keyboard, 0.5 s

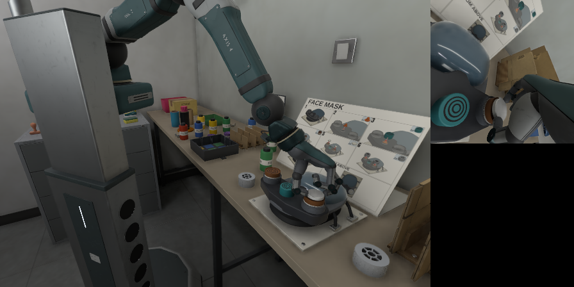R 229 306 427, -2 93 -36, 100 0 -6, 20, tips 16 22 107, 17 71 108, 6 44 67. Base. Camera 420, -1 36 93, 100 3 0

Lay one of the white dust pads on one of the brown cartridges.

> r3 z4 thumb -1 -5 1 index 0 6 1
